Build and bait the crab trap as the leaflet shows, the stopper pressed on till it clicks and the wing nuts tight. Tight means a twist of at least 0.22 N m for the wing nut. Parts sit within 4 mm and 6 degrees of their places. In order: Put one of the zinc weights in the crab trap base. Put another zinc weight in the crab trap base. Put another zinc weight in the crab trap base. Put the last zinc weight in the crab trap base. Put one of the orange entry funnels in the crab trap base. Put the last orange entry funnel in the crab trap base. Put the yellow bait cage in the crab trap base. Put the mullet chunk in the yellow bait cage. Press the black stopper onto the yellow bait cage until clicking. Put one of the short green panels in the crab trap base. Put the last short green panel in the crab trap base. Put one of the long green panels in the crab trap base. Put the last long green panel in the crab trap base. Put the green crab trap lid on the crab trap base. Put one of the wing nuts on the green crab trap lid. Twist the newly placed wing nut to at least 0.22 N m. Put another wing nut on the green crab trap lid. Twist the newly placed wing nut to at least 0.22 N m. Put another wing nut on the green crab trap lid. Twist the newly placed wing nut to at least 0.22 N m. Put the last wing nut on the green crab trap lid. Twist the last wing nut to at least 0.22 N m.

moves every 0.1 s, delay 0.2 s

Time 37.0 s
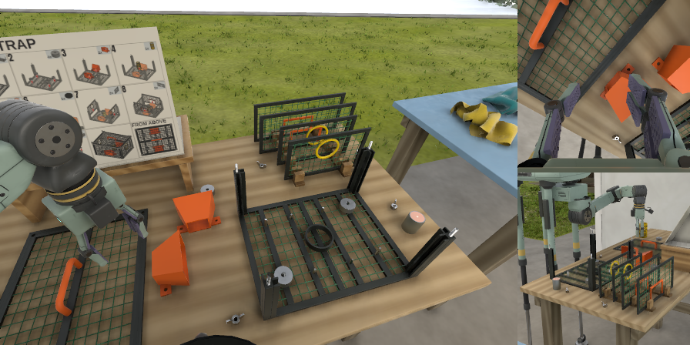C544 R434605304501600500555500584065e411560218 E476544

R437508479500492500500
R439508479500492501500
R439509478500492501500
R437509478499492501500
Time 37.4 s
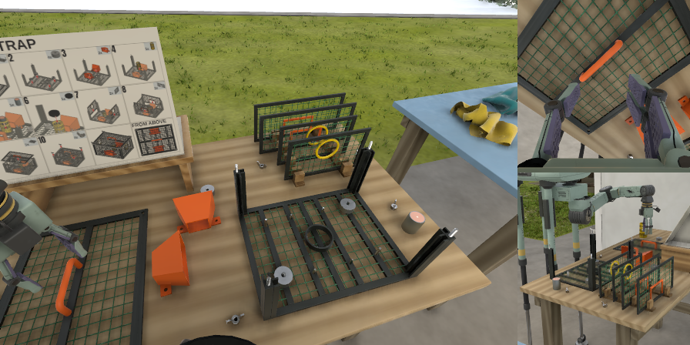C544 R407609294501600501544499590065e415561205 E476544

R438509479499492501500
R438508479500492501500
R440508479500493501500
R445509482500494502500
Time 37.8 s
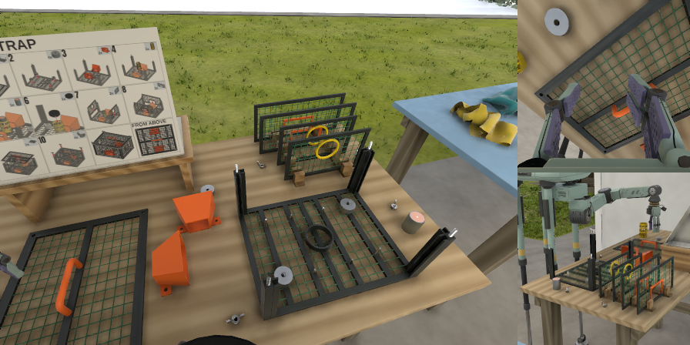C544 R381612285501600500533500594065e415564202 E476544

R462512488
R476513493
R489509497500500501500
hold
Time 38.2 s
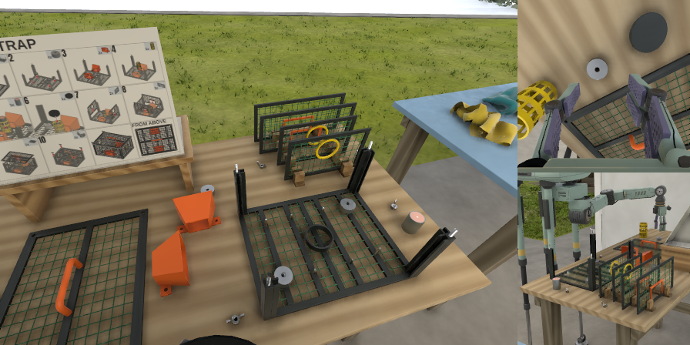C544 R359616277501600500525499597065e414567205 E476544

hold
R500500501
R500503500
R501516499
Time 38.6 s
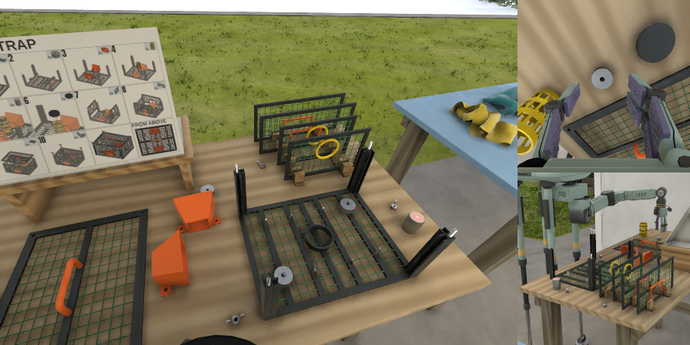C544 R357618276500600500525500597065e413568206 E476544

R502530497499499500500
R502536498
R501530500
R501518500
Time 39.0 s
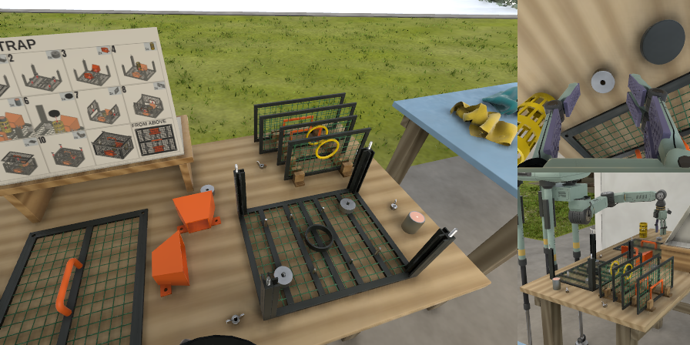C544 R357625275500600500524500597065e413571205 E476544

hold
hold
R500500500
R500500500500500500460
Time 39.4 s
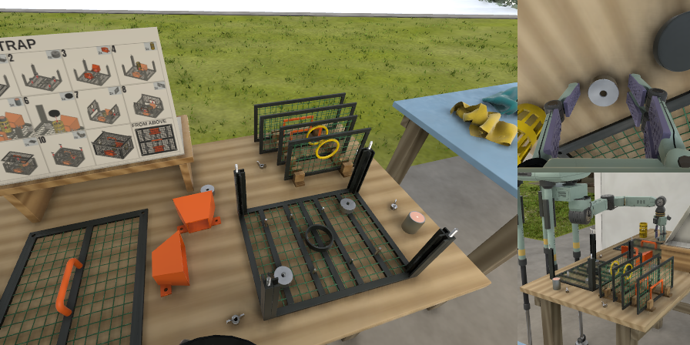C544 R357633275500600500524500597065e413575204 E476544

hold
hold
hold
hold
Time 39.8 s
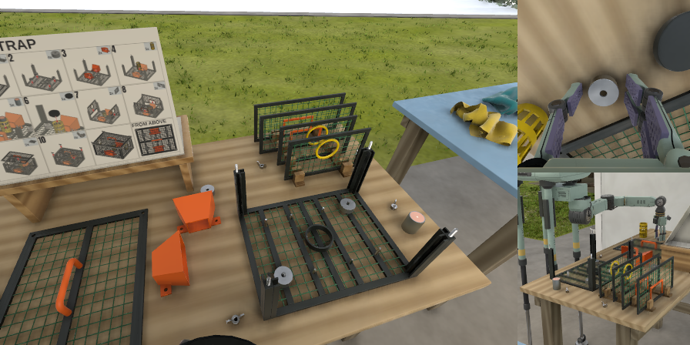C544 R357633275500600500524500597055e413575204 E476544

hold
hold
hold
hold
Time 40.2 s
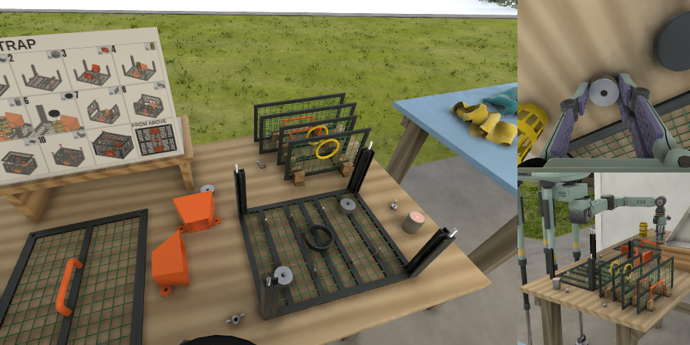C544 R357633275500600500524500597038e413575204 E476544

hold
R507487502
R518474505500501500500e503490495
R536469511500504501500e505488491
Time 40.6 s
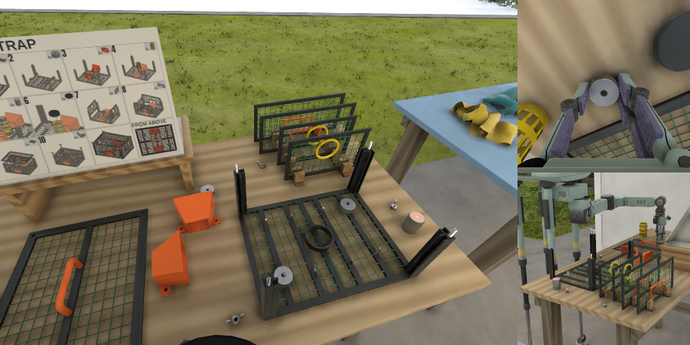C544 R358633275500600500524500597038e413575204 E476544

R551474515500506500500
R559479518500508499500
R562483518500509499500
R563486518500509499500
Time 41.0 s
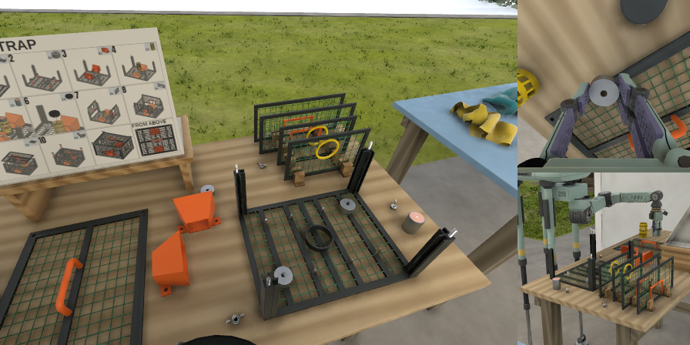C544 R375621280498600500530501595038e415570201 E476544

R564489518500509499500
R564492518500510499500
R563493518500510499500
R563493518500510498500e493497516
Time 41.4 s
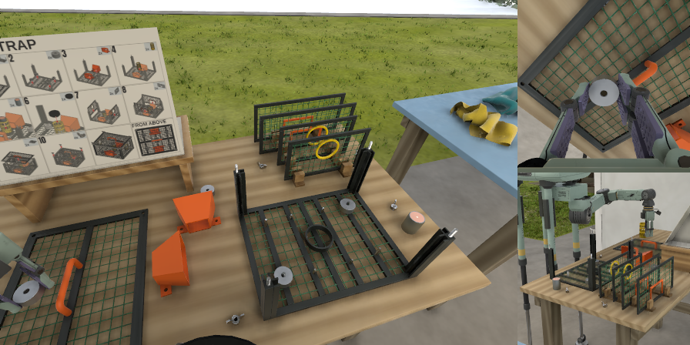C544 R402616288498600500543501590038e417565199 E476544

R563494517500509499500e492495521
R563494517500509499500
R565493517500510499500
R564494517500510499500
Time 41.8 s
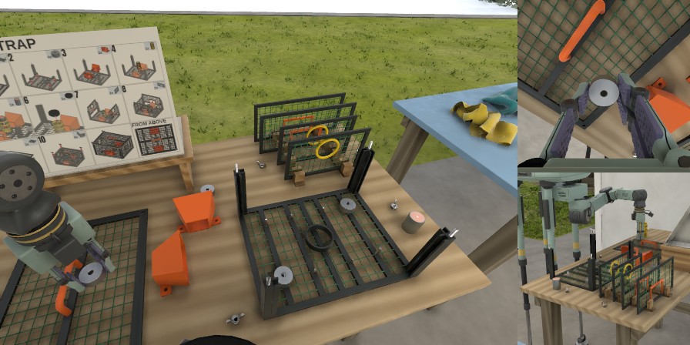C544 R429613296498600500555501583038e415562206 E476544

R565494517500510499500
R564494516500510498500
R565493516501510498500
R564493514501509499500
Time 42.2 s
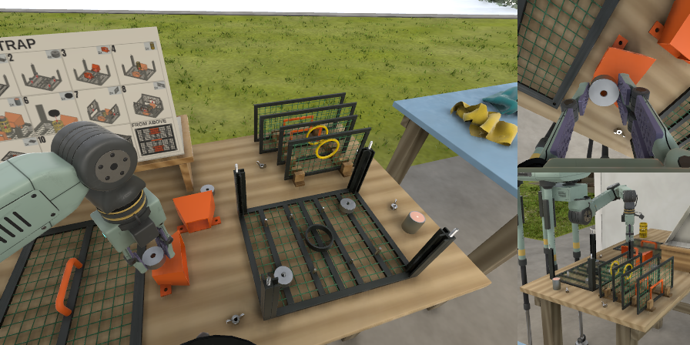C544 R456610303498600500567501574038e411555222 E476544

R565493514500509499500e506491571
R566494514500510499500e511500579
R565494514500510499500e518504580
R565493512500510499500e528501578
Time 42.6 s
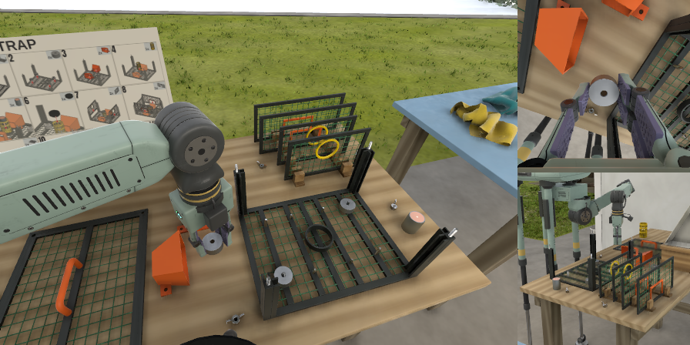C544 R484608309499600500577501564038e412547249 E476544

R566493511500510499500e535504576
R566494510500510499500e543504572
R566494509500509499500e550496561
R566493508501509499500e555495554
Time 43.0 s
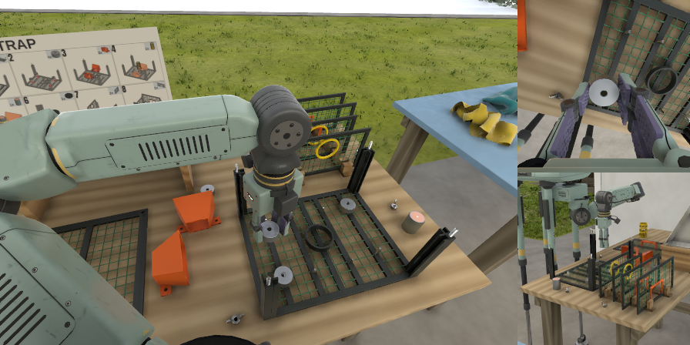C544 R512605314498600500586501552038e424548284 E476544

R567493506501510499500e559506553
R567494504500510499500e562504545
R568497502500509499500e565497535
R566504499501508499500e563496526
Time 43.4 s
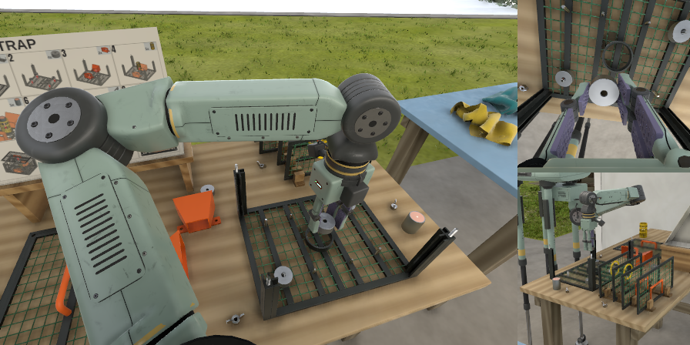C544 R540603317499600500592501539038e447548308 E476544

R561513497501507499500e559502521
R546529497500505499500
R530543498
R514542499501501498500
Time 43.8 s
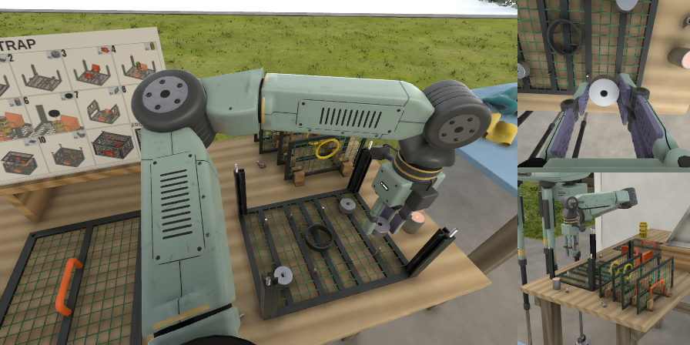C544 R566606316498600500596502528038e475547321 E476544

R505531500
R500515500500500499500
R499505500
hold
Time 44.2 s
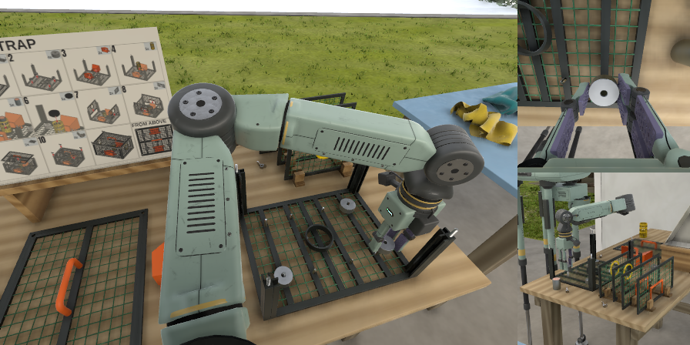C544 R572622315499600501596500527038e483554325 E476544

hold
R500509502
R501518503
R501520502
R500517501500500499500
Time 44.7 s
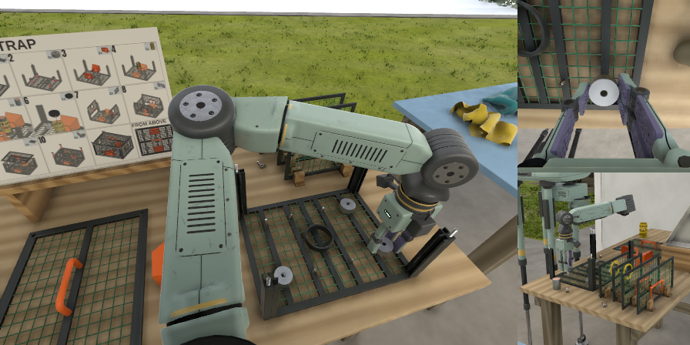C544 R572624316499600500596500527038e483555326 E476544

R500509500
R500502500
R500500500
hold
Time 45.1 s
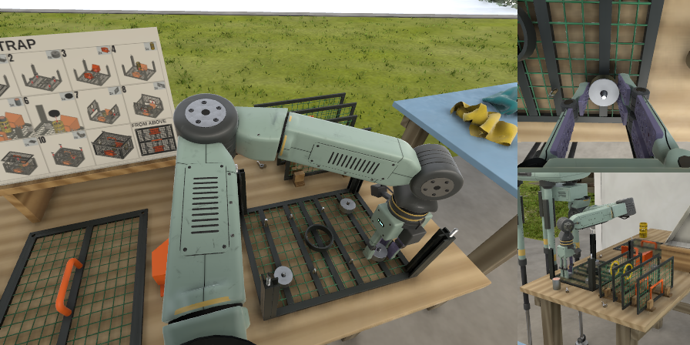C544 R572631316500600500596500527038e483558327 E476544

R500500500500500500516
hold
hold
hold
hold
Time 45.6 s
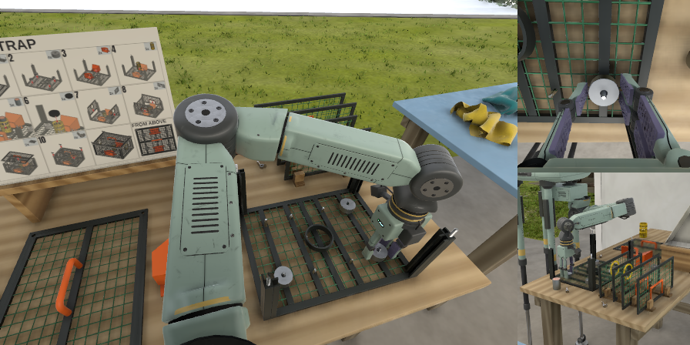C544 R572631316500600500596500527048e483559327 E476544

hold
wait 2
R500482500
R500463500
R499447500
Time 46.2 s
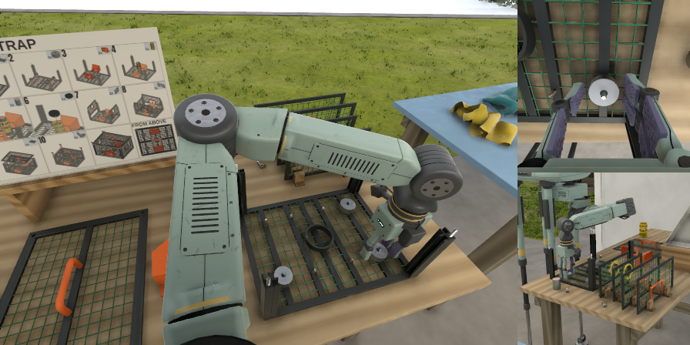C544 R572631316500600500596500527054e483558327 E476544

R498440501e497476491
R493440505e494477490
R485441510500501501512e488479489
R471453519501503501500e476486488
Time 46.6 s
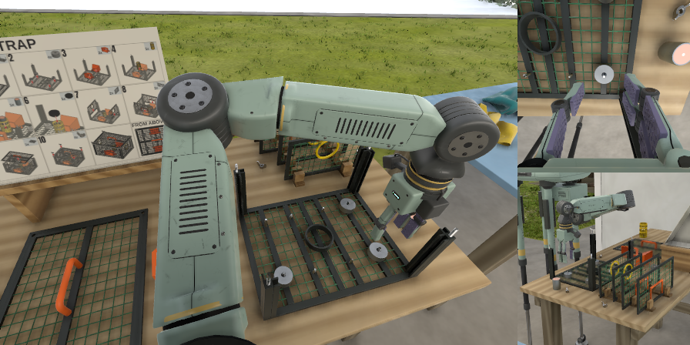C544 R571607317501600501596499527054e481549324 E476544

R459467526502504501500e465494488
R450480532503505501500e458502487
R447490533503505501500e457507486
R445495534503505502500e457510485
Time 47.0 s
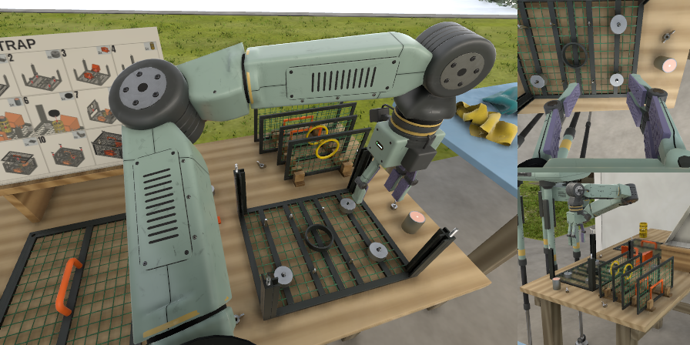C544 R558589325500600503597499522066e471543318 E476544

R444495533503505502500e460511484
R444496532504506501500
R443496531504506501500
R443497529503505501500e466506476
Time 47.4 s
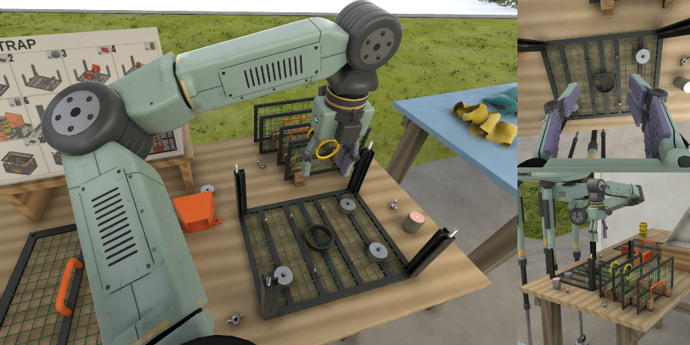C544 R534586340499600508599499514066e452547312 E476544

R443498527503505501500e467498470
R441501525504506501500e469502470
R441504522504506501500
R441510518504505501500
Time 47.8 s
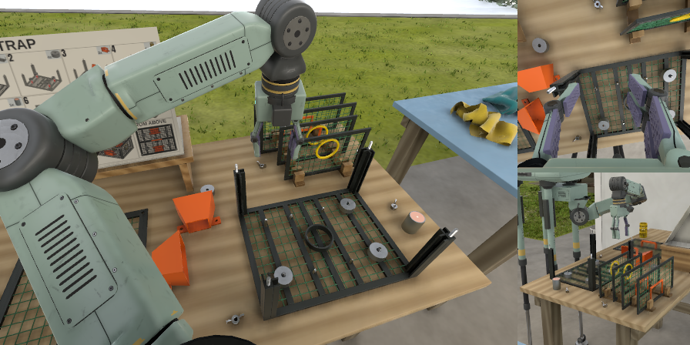C544 R509585352500599512600499506066e437550301 E476544

R440515515504505501500e472507466
R443522509503505501500e473508464
R445528505503504500500e475518467
R456537501502503500500
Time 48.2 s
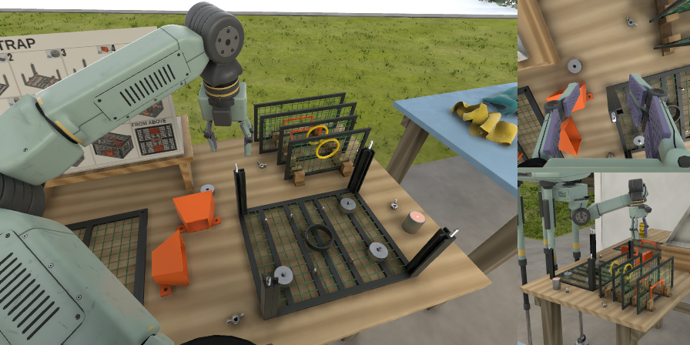C544 R483590359500598518600500497066e424555288 E476544

R467542499501502500500
R483538498
R495528499
R500515500501500501500
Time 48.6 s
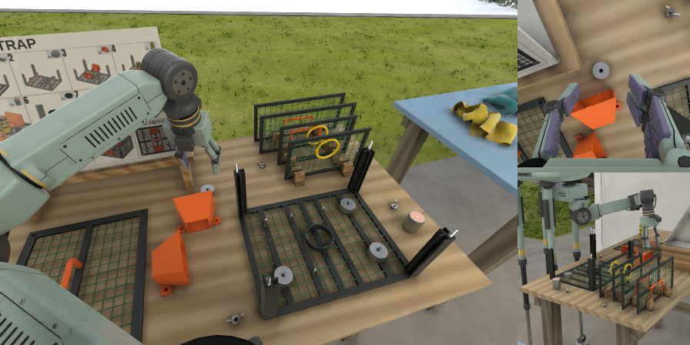C544 R466606359502598520600499493066e415564276 E476544

hold
R501500500
hold
R500502500
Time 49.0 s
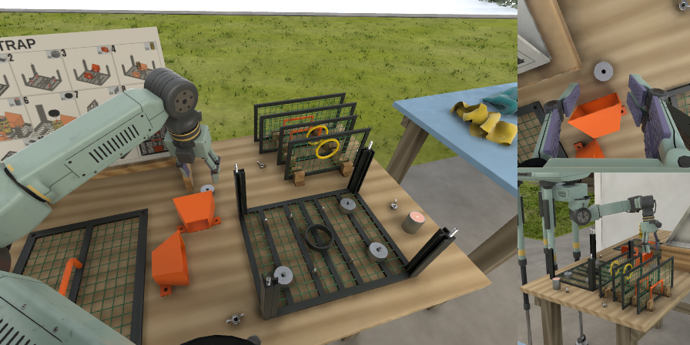C544 R466611359501598521600500493066e413568274 E476544

R500514503
R499528506499500500500
R500536507
R501536507
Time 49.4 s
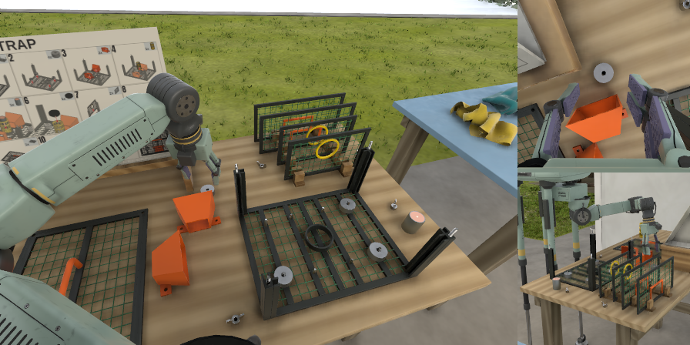C544 R466616360501598520600500493066e413569275 E476544

R501532506
R500525505
R500515503
hold
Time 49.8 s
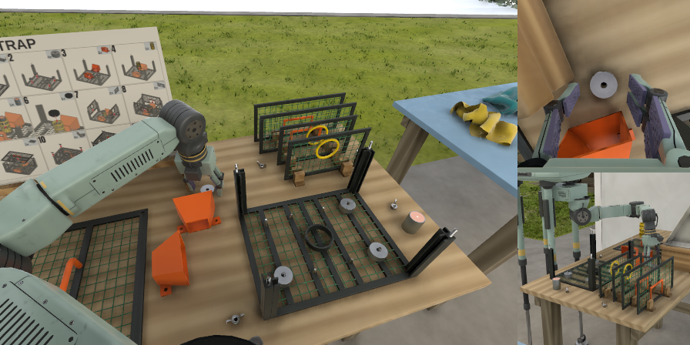C544 R466630363501598519600500493066e414576277 E476544

hold
R500500501500501500460
R500500501500501499460
R500500501500500499460
R500500500500500500463
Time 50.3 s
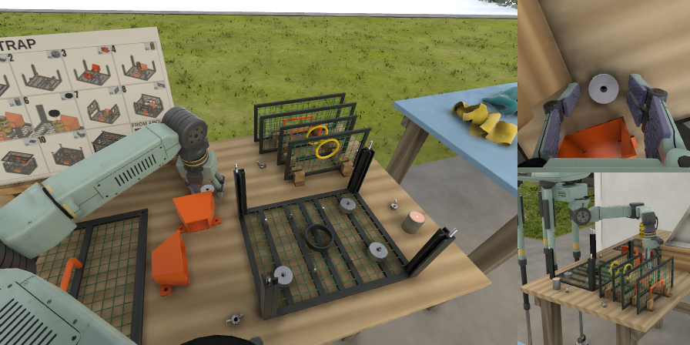C544 R466633363501598519600500493066e414578277 E476544

R500499500
hold
hold
hold
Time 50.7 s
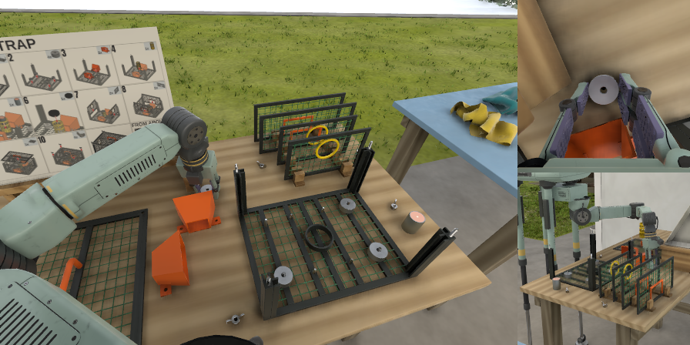C544 R466633364501598520600500493039e414578277 E476544

hold
hold
hold
hold
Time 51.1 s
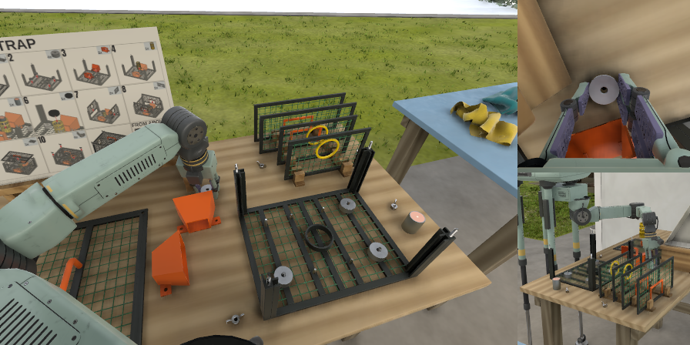C544 R466633364501598520600500493038e414578277 E476544

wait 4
R507497496
R514495493e500501501
R515497493
R512502496500500500527
R506504498
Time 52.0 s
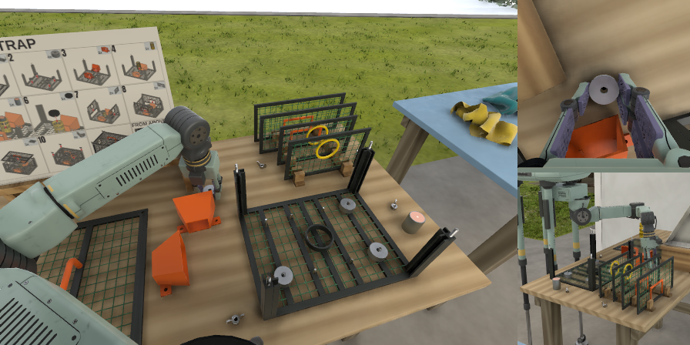C544 R469632362501598520600500493038e414578277 E476544

R502501499
hold
R500500500
hold
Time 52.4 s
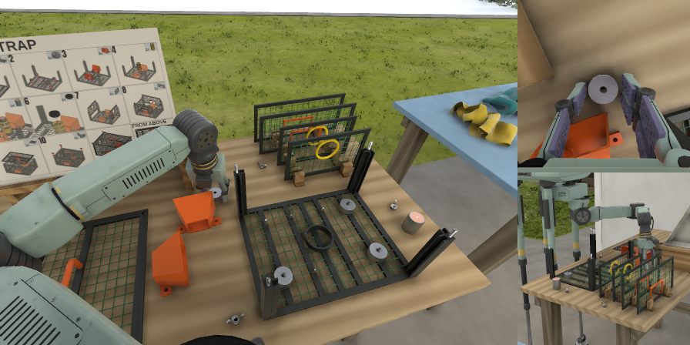C544 R472633361501598520600500493052e414579278 E476544

R500500500499500500500
R500499501494500500500
R500499502488500501500
R501500502486500501500
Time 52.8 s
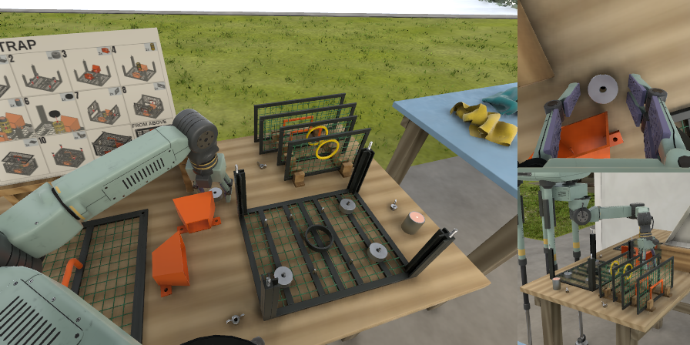C544 R472633361501598519600500493065e415579279 E476544

R501501502488500501500
hold
R500500500498500500500
hold
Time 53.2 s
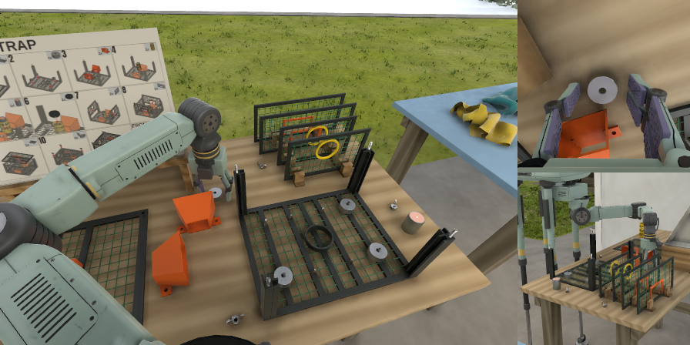C544 R472633362501600502600500493065e419576287 E476544

hold
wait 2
R498502501500500501500
R498503502
R499502501
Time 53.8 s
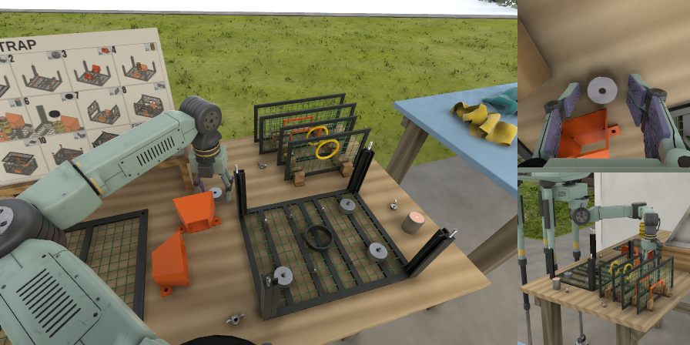C544 R472633362501600500600499493065e420576288 E476544

R499501500501500500500
hold
R500500500
R501500500500500500460
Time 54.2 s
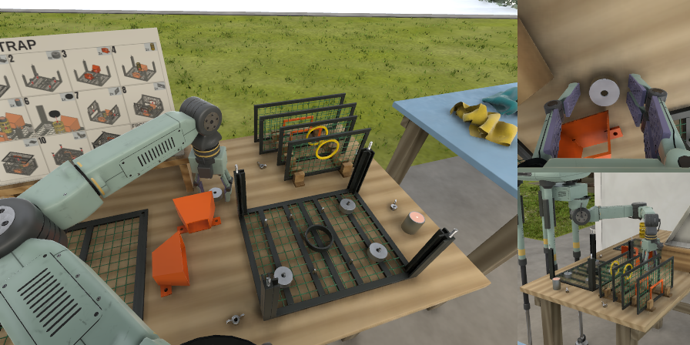C544 R471633362500600500600500493065e420576288 E476544

hold
R500500500
hold
hold
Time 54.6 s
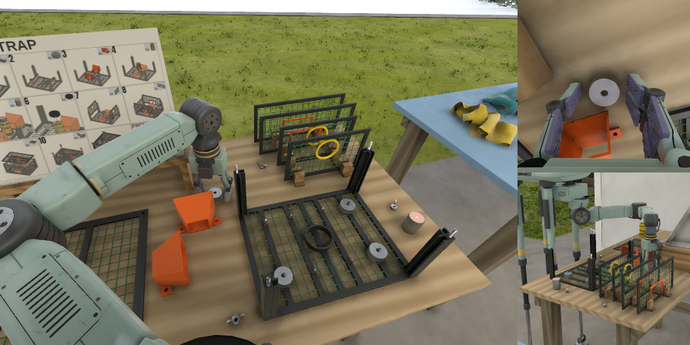C544 R471633362500600501600500493059e420576288 E476544

hold
hold
hold
hold
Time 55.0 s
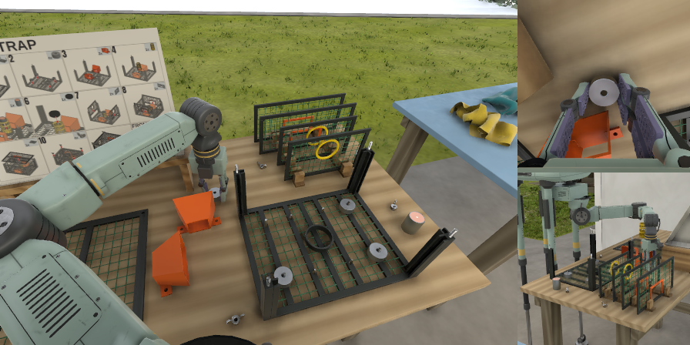C544 R471633362500600501600500493038e420576288 E476544

hold
R500484500
R500466500
R500449497
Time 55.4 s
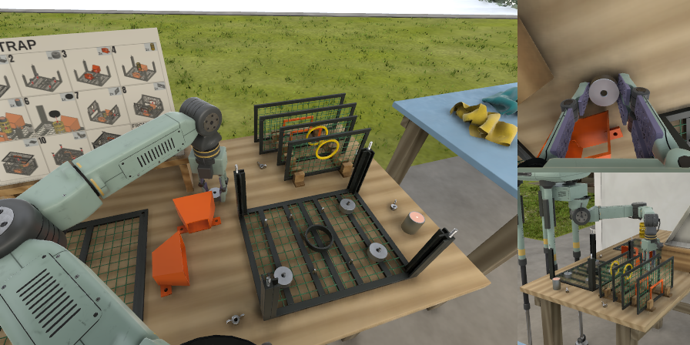C544 R471633362500600501600500493038e420576288 E476544

R500443490
R499447476499499500500e497465483
R501457461e492464470
R509471450500499500500
